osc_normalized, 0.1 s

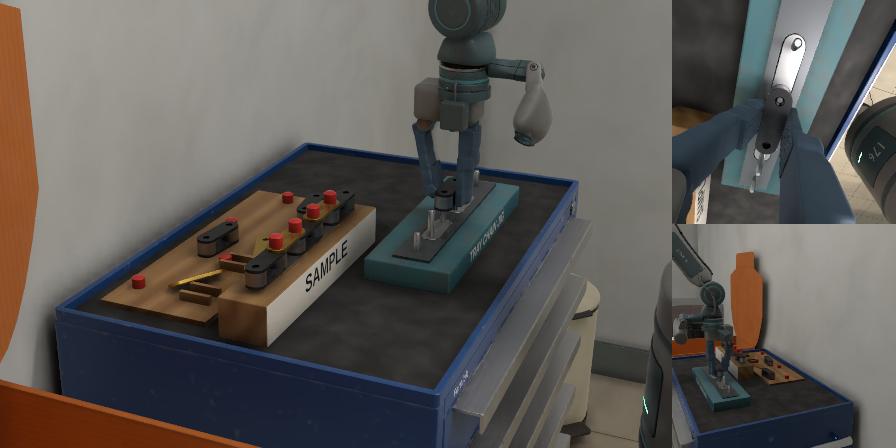R 438 -125 66, 0 0 -100, -100 8 0, 21. Base. Camera 177 1174 558, 29 -88 -38, -95 -32 1

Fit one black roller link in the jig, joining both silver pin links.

[0.000, 0.000, -0.015, 0.000, 0.000, 0.000, 1.00, 0.000, 0.000, 0.000]
